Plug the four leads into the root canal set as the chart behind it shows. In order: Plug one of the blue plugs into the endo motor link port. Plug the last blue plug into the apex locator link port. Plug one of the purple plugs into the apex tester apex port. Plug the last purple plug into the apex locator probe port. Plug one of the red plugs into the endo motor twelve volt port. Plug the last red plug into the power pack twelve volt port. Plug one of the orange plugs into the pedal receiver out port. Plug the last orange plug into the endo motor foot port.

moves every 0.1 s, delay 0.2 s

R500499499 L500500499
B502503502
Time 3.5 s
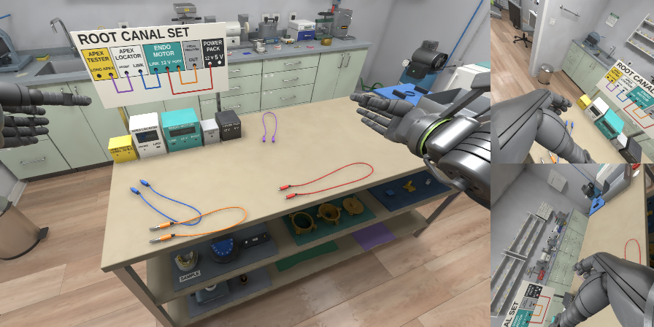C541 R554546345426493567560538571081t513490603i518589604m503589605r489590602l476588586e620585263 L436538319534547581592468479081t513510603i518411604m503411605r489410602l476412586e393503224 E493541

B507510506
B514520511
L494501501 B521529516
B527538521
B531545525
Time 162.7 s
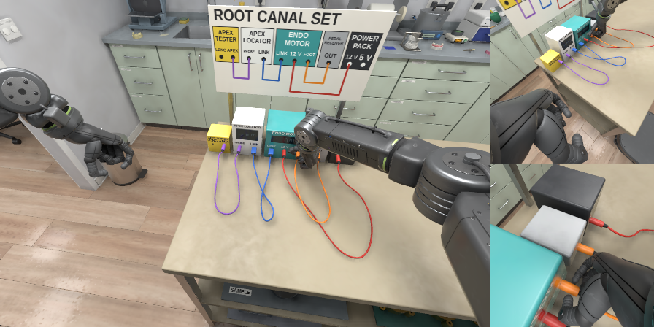C546 R543631381454575548581557489011t514522591i514556591m506536560r492533552l482533547e579565299 L431591327512587453454463419018t514482591i514439591m505464562r492467555l482467550e377551265 E508546

R524472469500488499500r500500502
R531469460499478498500l500500501
R534470455499470497500
R533473454499466496500t500495500i499505500e553481463
R531475456499464496500l500501501e548484461
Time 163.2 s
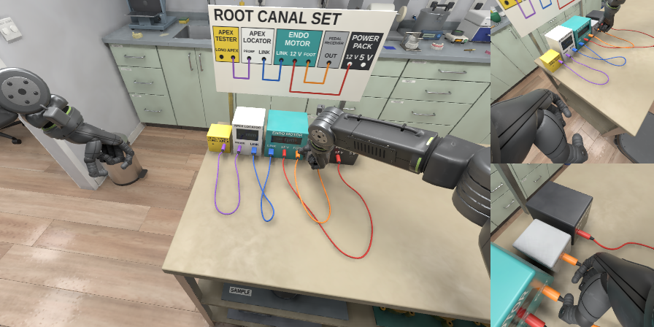C546 R550622371449575541583556501010t514523590i515556592m506536562r492534555l482532549e597559290 L431591327512587453454463419018t514482591i514439591m505464562r492467555l482467550e377551265 E508546

R530478458499463495500e540485461
R528479460499462495500
R527480461500462496500
R526481462501462496500
R526482463501462496500
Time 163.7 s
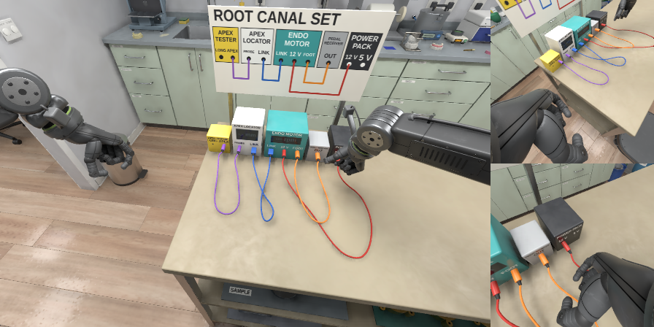C546 R563612352440580509574550546017t514518590i514561592m506536562r492534555l482533550e614553274 L431591327512587453454463419018t514482591i514439591m505464562r492467555l482467550e377551265 E508546

R525482463502462496500
R525482463502463497500
R525482463502463497500
R525482462502463497500
R526481460503462497500
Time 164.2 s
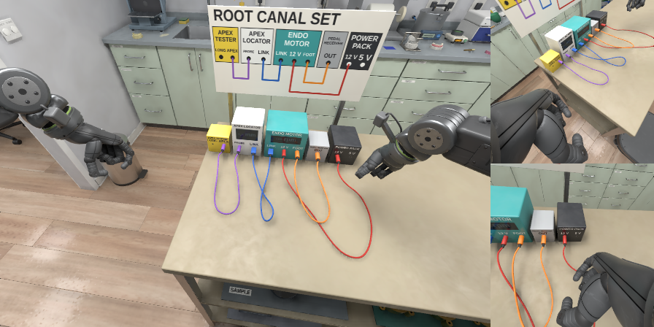C546 R574604336447583482543545578017t514518590i514561592m506536562r492534555l482533550e623552259 L431591328512587453454463419018t514482591i514439591m505464562r492467555l482467550e376551265 E508546

R526480458503462498500
R528479456503463499500
R528479456503465499500
R527480457503469499500
R525482460502474500500
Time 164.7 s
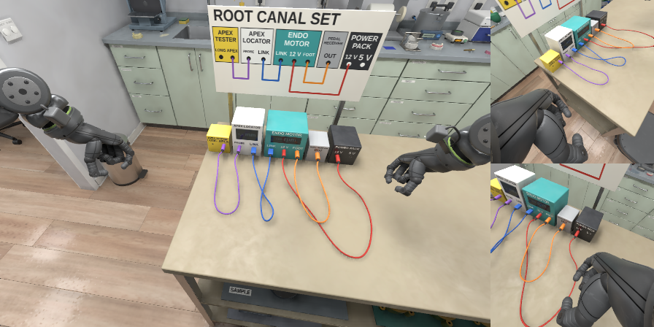C546 R585597319465586463500540592017t514518590i514561592m506536562r492534555l482533550e629552244 L431591328512587453454463419018t514482591i514439591m505464562r492467555l482467550e376551265 E508546

R522484465501482500500
R517487472501489500500
R511491482
hold
R502498496499499500500
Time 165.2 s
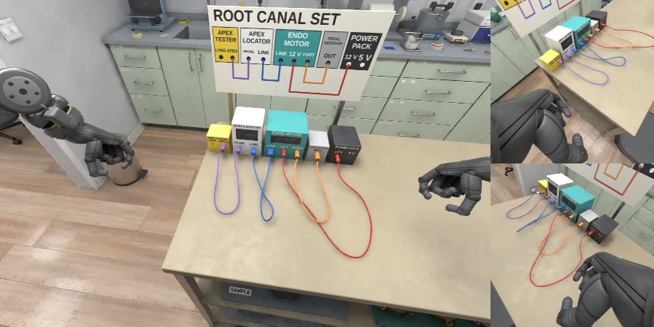C546 R593591307475587458478537590017t514518590i514561592m506536562r492534555l482533550e630553232 L431591328512587453454463419018t514482591i514439591m505464562r492467555l482467550e376551266 E508546

hold
hold
hold
hold
hold
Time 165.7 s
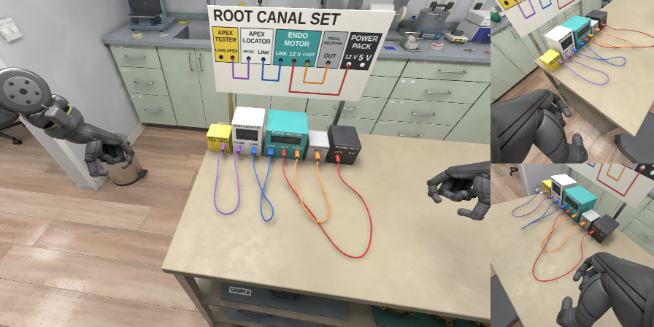C546 R594590305476587457477538590017t514518590i514561592m506536562r492534555l482533550e630553232 L431591328512587453454463419018t514482591i514439591m505464562r492467555l482467550e376551265 E508546

hold
hold
hold
hold
hold
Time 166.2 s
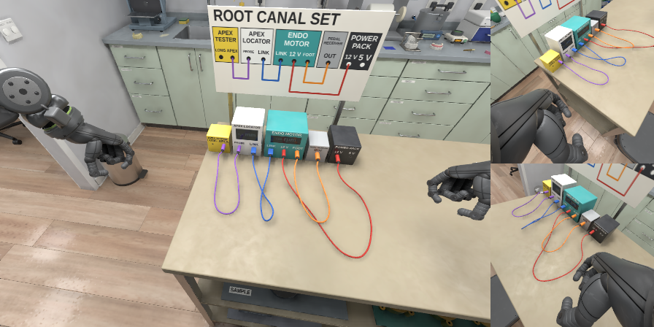C546 R594590305476587457477538590017t514518590i514561592m506536562r492534555l482533550e630553232 L431591328512587453454463419018t514482591i514439591m505464562r492467555l482467550e376551265 E508546

hold
hold
hold
hold
hold
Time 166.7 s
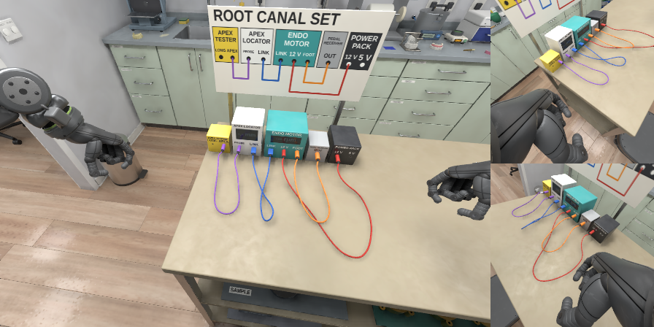C546 R594590305476587457477538590017t514518590i514561592m506536562r492534555l482533550e630553232 L431591328512587453454463419018t514482591i514439591m505464562r492467555l482467550e376551265 E508546

done
